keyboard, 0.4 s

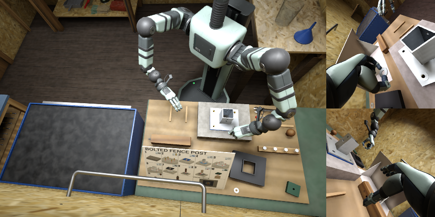R -13 968 424, 34 79 -51, 45 -61 -65, 81, tips 13 -10 103, 18 89 104, 3 90 105, -11 90 102. L 287 954 245, 0 100 0, 99 0 13, 12, tips 15 -22 91, 15 -55 92, 5 -38 54, -9 -36 48. Base. Camera 1136, -8 92 39, 100 9 0

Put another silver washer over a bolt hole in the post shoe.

L> a35 f24 w28 e17 x4
